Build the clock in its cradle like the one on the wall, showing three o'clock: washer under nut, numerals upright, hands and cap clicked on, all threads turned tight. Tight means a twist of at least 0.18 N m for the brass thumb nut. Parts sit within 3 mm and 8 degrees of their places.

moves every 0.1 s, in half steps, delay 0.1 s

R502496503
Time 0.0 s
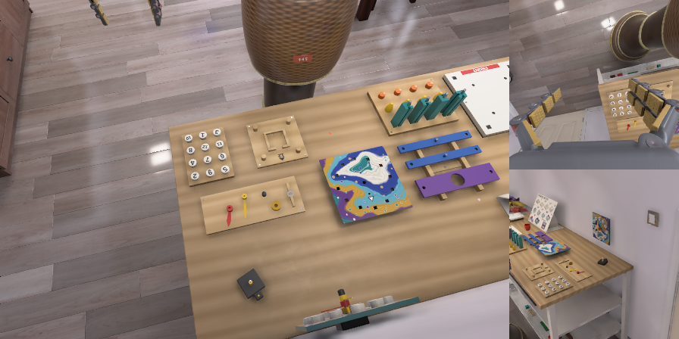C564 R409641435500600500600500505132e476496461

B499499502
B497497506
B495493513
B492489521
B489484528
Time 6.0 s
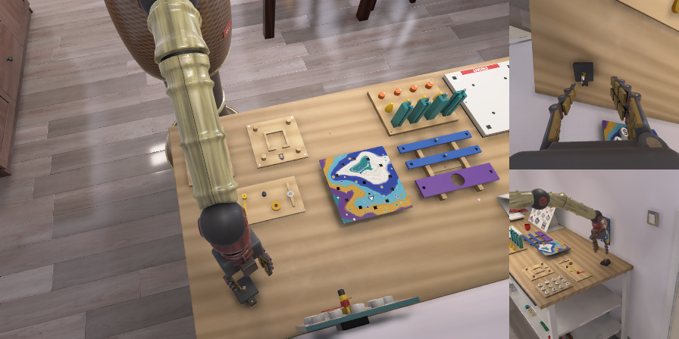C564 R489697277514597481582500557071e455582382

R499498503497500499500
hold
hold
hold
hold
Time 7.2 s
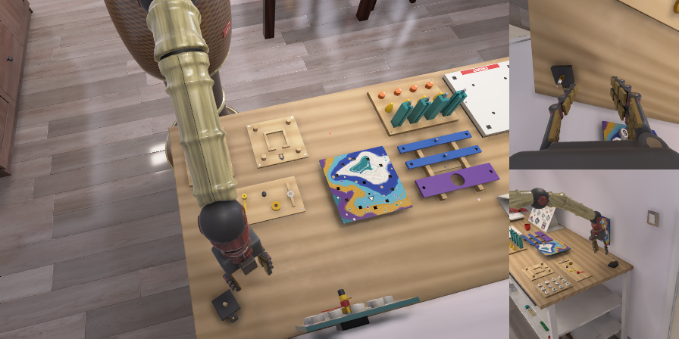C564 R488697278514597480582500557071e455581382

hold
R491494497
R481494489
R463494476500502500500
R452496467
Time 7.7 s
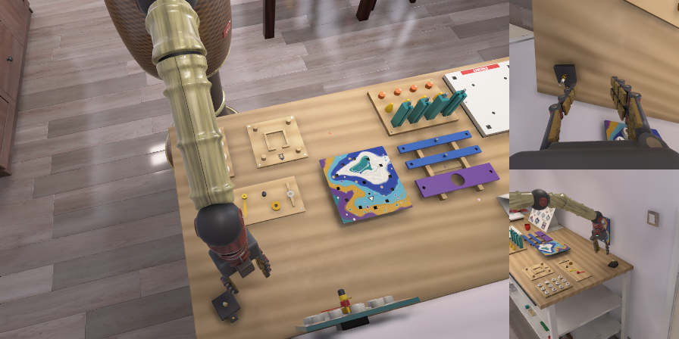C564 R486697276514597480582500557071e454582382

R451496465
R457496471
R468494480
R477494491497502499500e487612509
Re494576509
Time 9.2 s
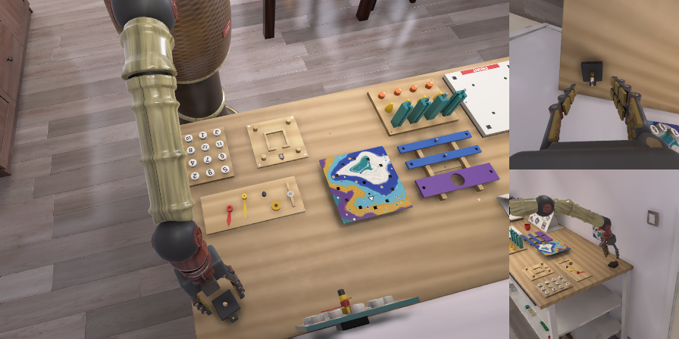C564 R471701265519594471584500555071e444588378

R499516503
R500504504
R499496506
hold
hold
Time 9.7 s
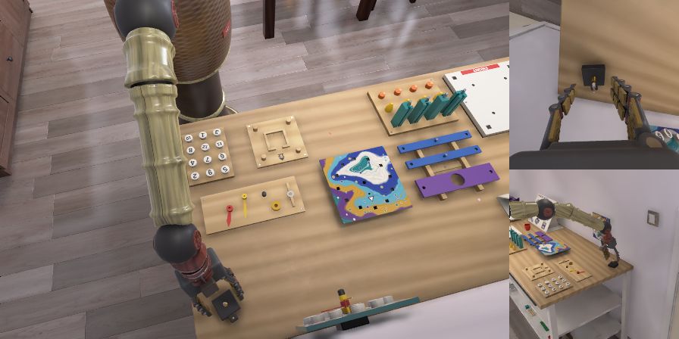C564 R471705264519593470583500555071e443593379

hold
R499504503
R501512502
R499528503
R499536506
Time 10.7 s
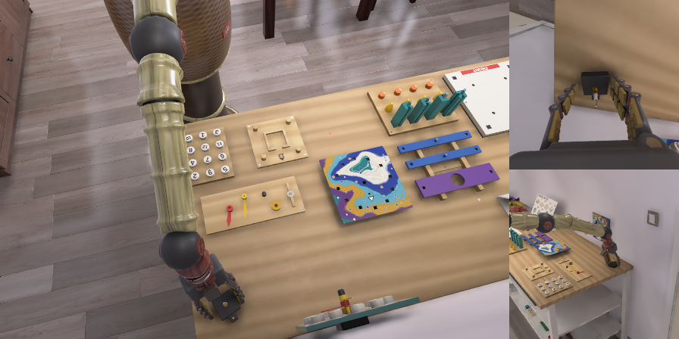C564 R471714262519593470583500555071e443611381

hold
hold
hold
hold
hold
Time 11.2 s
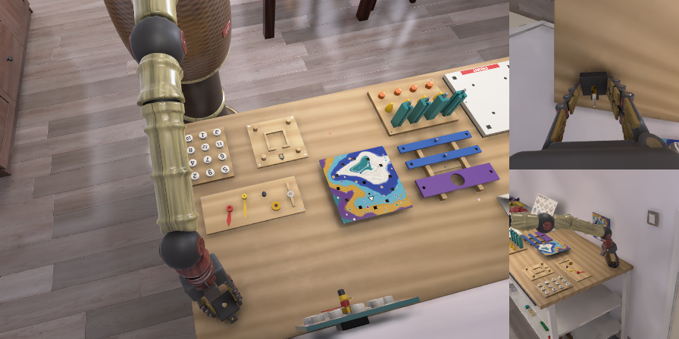C564 R471715262519593470583500555056e443611381

hold
hold
R498480511
R499466513
R501446521
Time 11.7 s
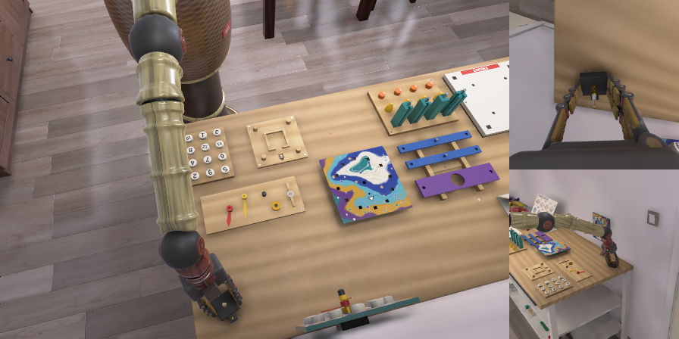C564 R471714263520593470583500555055e443610381

R503438534
R510444553500502500500
R518462572502506499500
R526484600503508501500
R532492615503508501500
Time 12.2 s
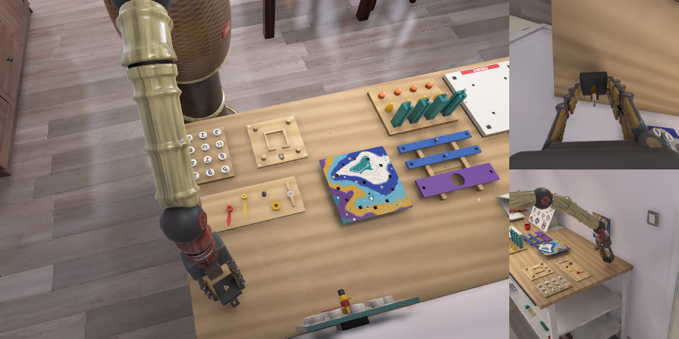C564 R473703274519593468585500553055e445579380

R536496629503508501500
R535496632502508499500
R535496635502510499500
R534498633502510499500
R538498633502510499500
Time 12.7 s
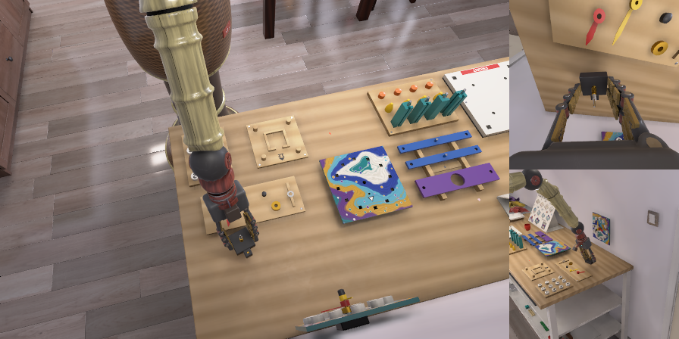C564 R482702306516593467589500546055e453555388

R537498634503508501500
R537496634503508501500
R534498633502508499500
R532498634502510499500
R531500637500510500500
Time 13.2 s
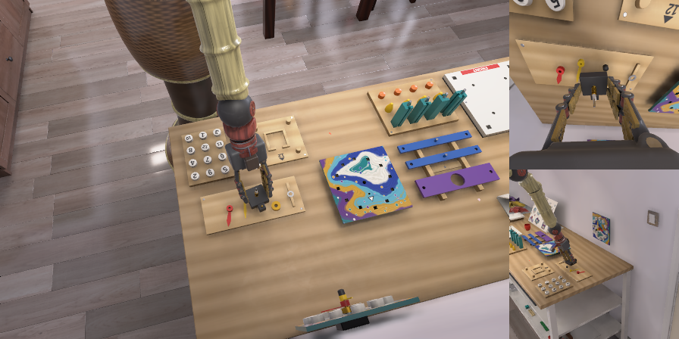C564 R492702338514593466592500538055e463545403

R533500636500510500500
R535502635502508499500
R535498632502508499500
R535498632502510499500
R531498621502508499500
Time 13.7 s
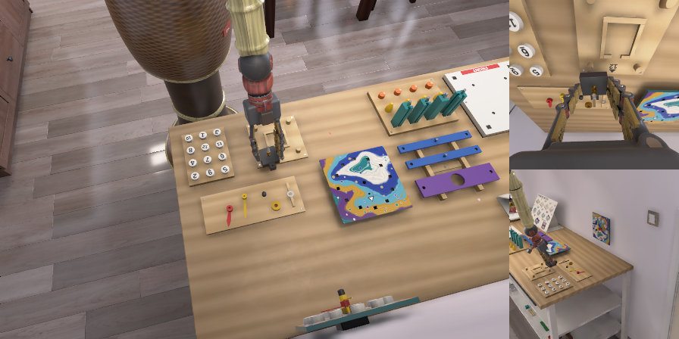C564 R501703371511593465595500530055e473540421

R526498602502506499500
R518506576503504501500
R512516552503504501500
R507524529
R503524512
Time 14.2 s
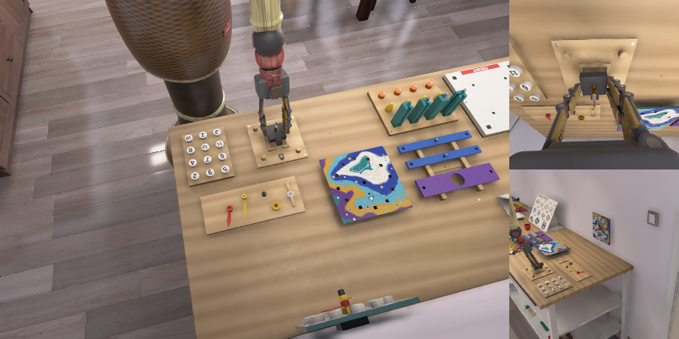C564 R507705391509593465597500525055e483538432

R499516503499500498500
hold
R497498502
hold
hold
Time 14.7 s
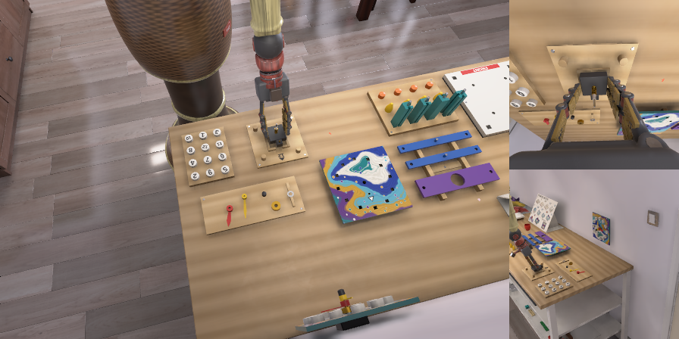C564 R507708392509593465597500525055e484542433

hold
hold
hold
R498498501
R497498499
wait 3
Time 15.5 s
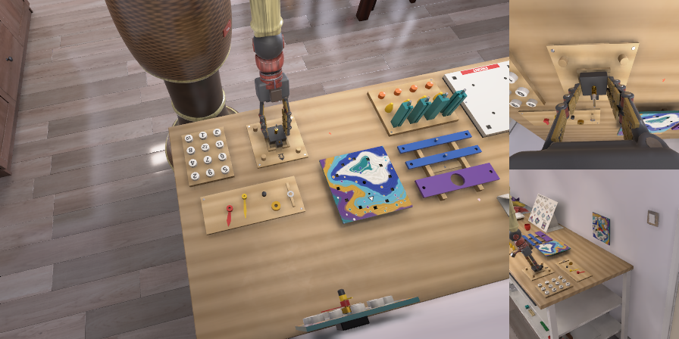C564 R507709391509593465597500525055e484542432

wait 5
R500496500497500502500
R501496497493502504500
R502498496489504505500
R502498496487504506500
R502500499491502504500
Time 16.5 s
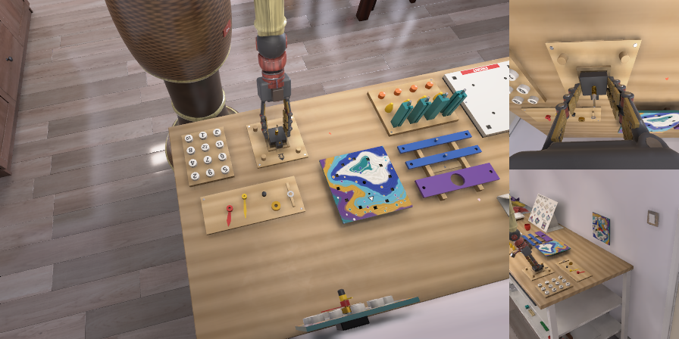C564 R508709390506592460597504523055e487543432

R500502500
R497506502498500501500
R497504502
R500502504500500500500
R502500506503500498500
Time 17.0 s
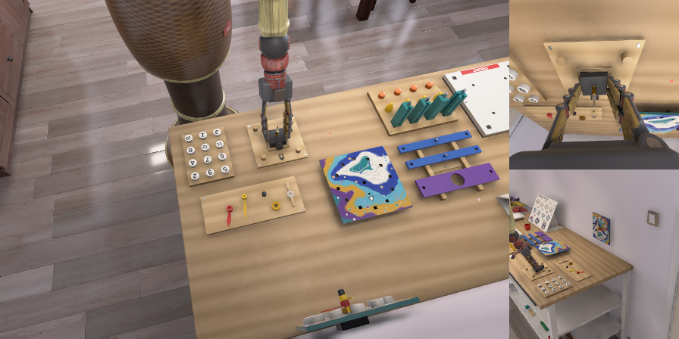C564 R508710390504590457597506523055e490545433

R499500506505500497500
R498500501508500495500
R497502499511500495500
R497504499511500495500
hold
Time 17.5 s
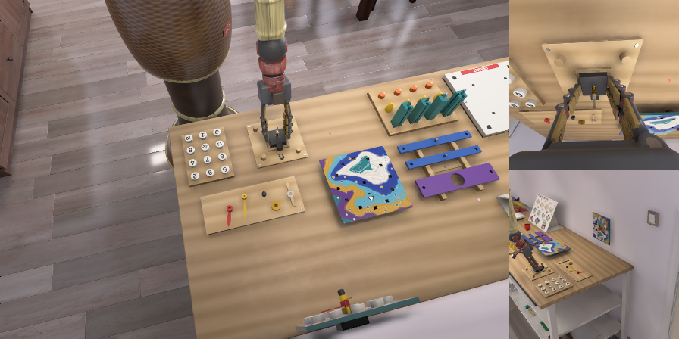C564 R508711390507593463597502523055e487545431

hold
R499498503500500500500
hold
hold
hold
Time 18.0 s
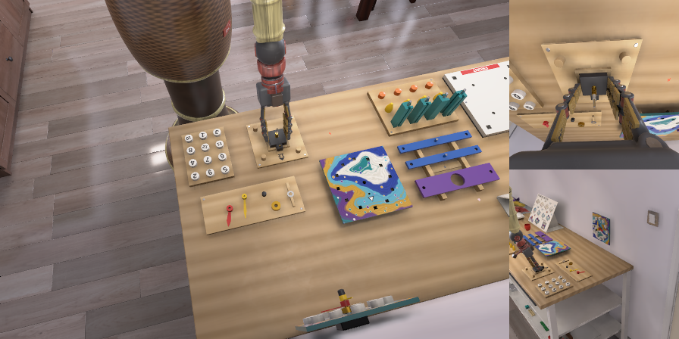C564 R508711390508593465597500523055e485545430

R499496503
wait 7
R499496503500500500511
hold
hold
hold
hold
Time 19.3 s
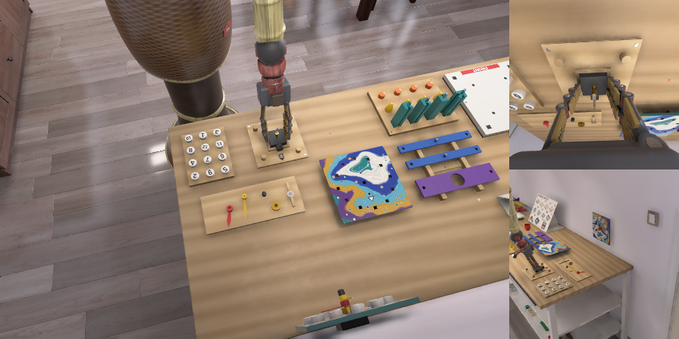C564 R508711390508593465597500523056e486545430

hold
R497494502
R497480502
R497460502499500498480
R499430503
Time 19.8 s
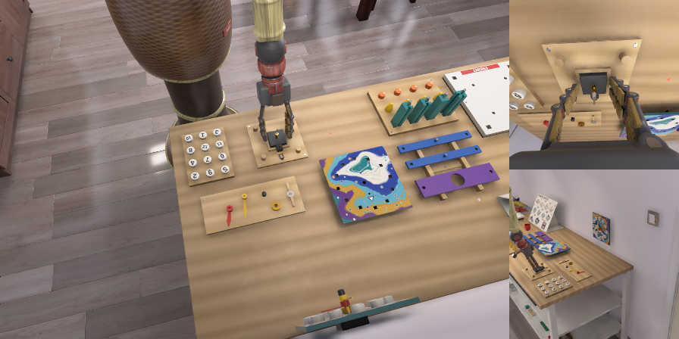C564 R508710390508593465597500523066e485544431

R502418503499502498500
R517428501493508493500
R533456500493514485500
R555480500497520473500
R570490498506524465500
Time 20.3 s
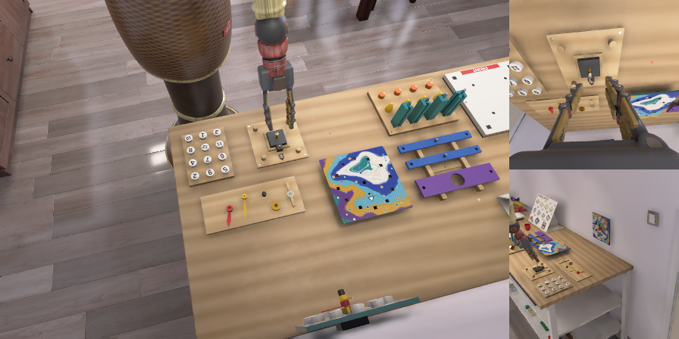C564 R511695390512591461598495518046e482531437

R565496501509520463500
R553494501509514466500
R542494502505510468500
R547494498499512462500
R563496497491518449500
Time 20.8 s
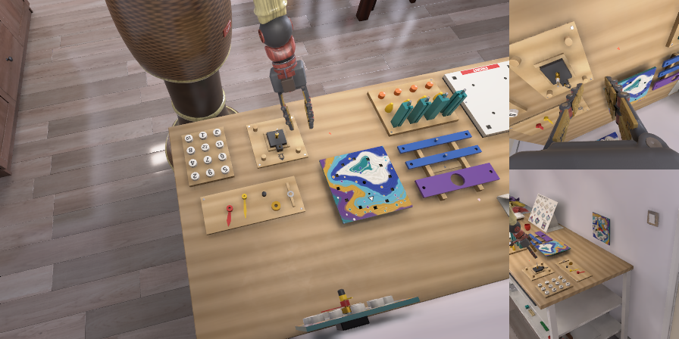C564 R526694389531587463595467502046e470541448

R581498500483528437500
R590496499480540429500
R582496497479554430500
R567494497478566436500
R556492497477572443500
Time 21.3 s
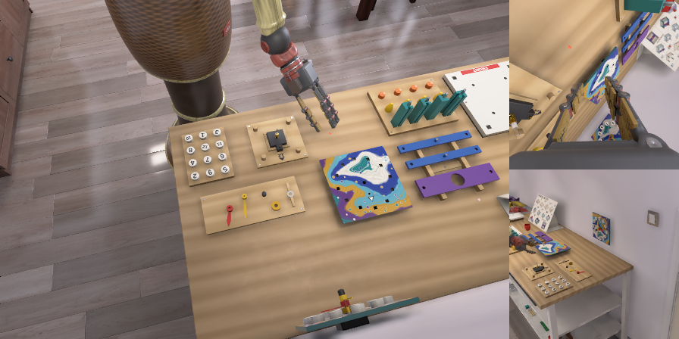C564 R545694387555559440565425486046e475557453

R548500500477566450500
R542514502477554458500e626602526
R536526500476544463500
R535528499477538465500
R529534500479526471500
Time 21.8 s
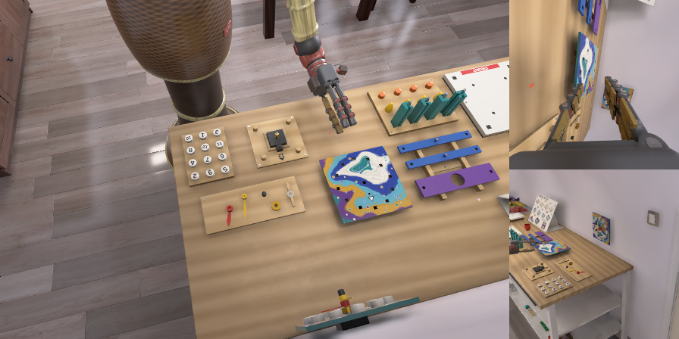C564 R558695386534526409520404480046e500580462

R518528502484512479500
R506516501491502489500
R500502500497500495500e492528503
Re491512501
hold
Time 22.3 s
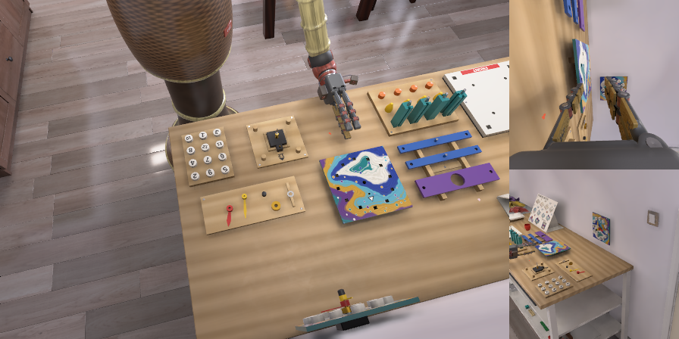C564 R563701386525510404503400490046e505598465

hold
hold
R498498497
R497498495
hold
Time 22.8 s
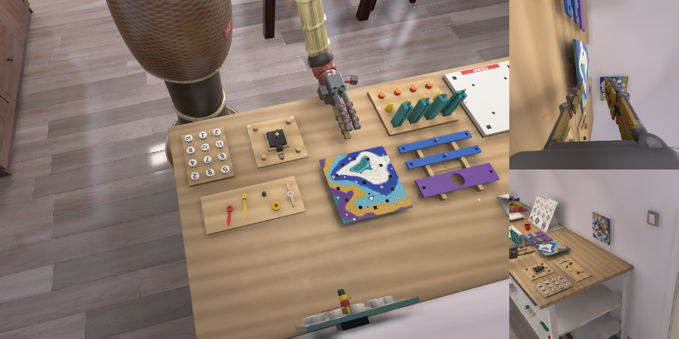C564 R563702386525510404503401490046e504599466

hold
hold
R497506499
R498518497499500498500
R499534484497500499500
R504540469496502498500
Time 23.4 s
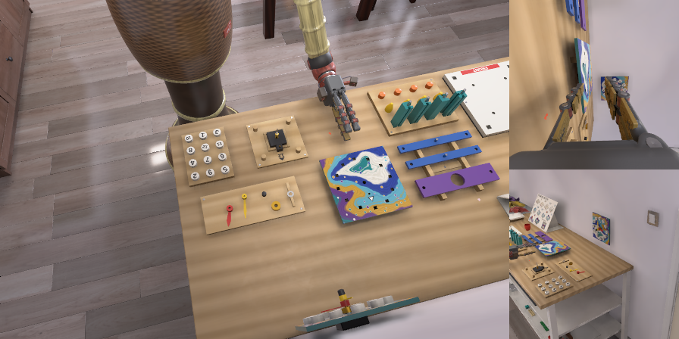C564 R563704386525510404502400490046e505601465

R506534453
R509520444497500499500
R510504439
R508498442
R507494455
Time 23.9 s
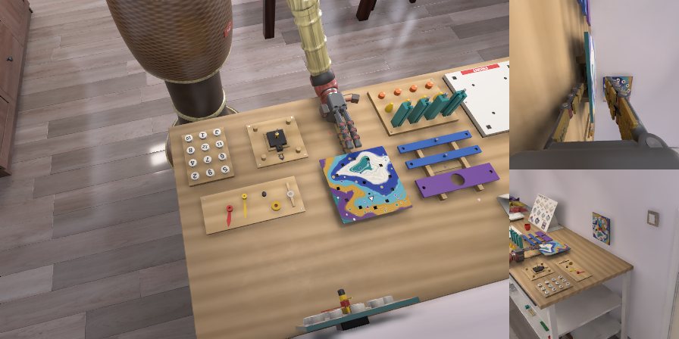C564 R565711374524507403502400493046e504613459

R503496472
R501496487
hold
hold
R498496501500500500460
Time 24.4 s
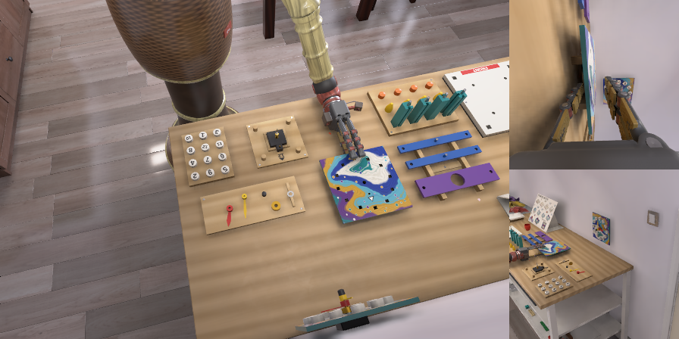C564 R567711368524507403502400493046e504614455

R498496501500500500460
R498496501502500499460
hold
R498496501500500500460
R497496499500500500463
hold
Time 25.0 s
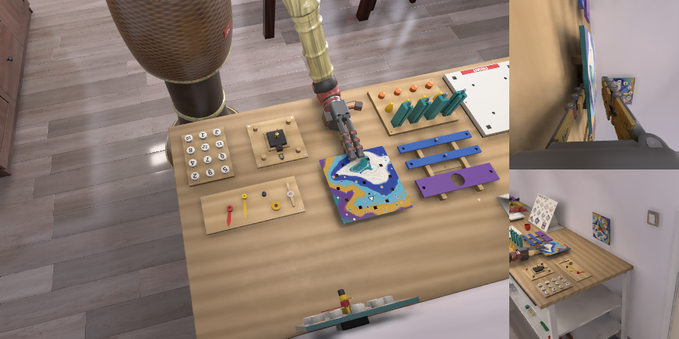C564 R567711368524508403502400493029e504613455

hold
R498496501
hold
hold
hold
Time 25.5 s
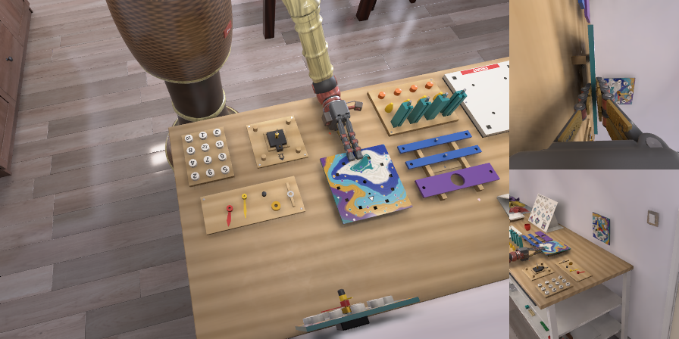C564 R567711368524508403502400492008e504613455

R498494501
R498486501
R497472502
R490448507497500499500
R477434512
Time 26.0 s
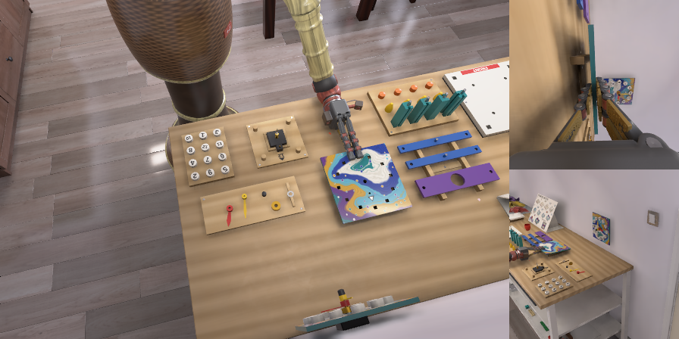C564 R567709368524508403502400492008e504611455

R461436525
R445448536496500498500
R426470548494500499500
R414486555
R406496561494502499500
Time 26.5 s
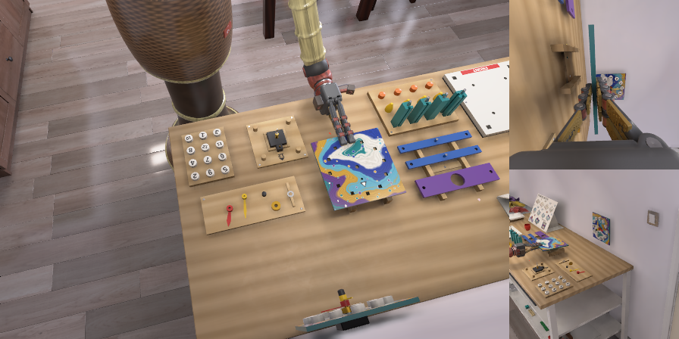C564 R556697375525507404501400493008e500595458

R404498562493502497500
R403498563
R404498562494500499500
R403496560493500500500
R402498561
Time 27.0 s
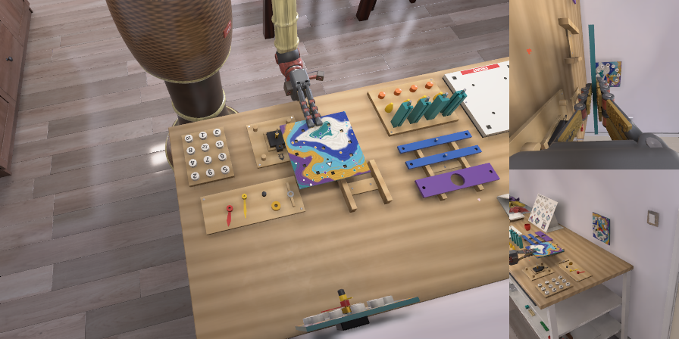C564 R533697390525505403501400495008e495591465

R402498561494500499500
R406498561
R412498555494502499500
R426498548
R445500536494500499500e584530505
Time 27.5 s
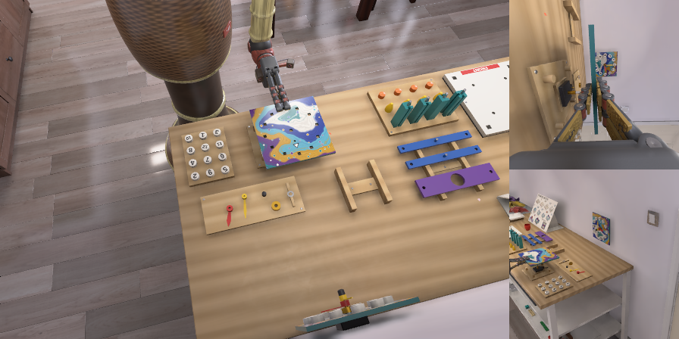C564 R510697405525502403500400498008e491591473

R462504522
R479514511
R489518505
R494508502
hold
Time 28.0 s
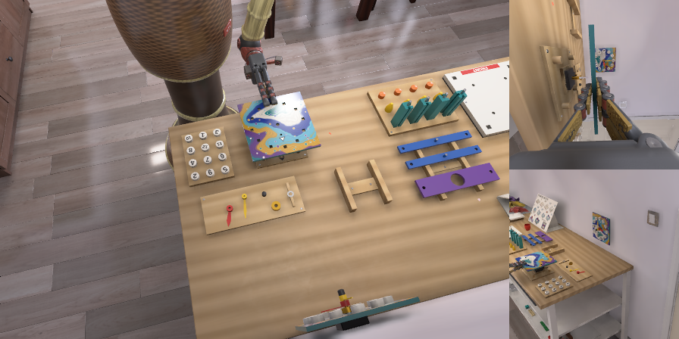C564 R502699411525500403500400500008e502597474

hold
hold
hold
hold
hold
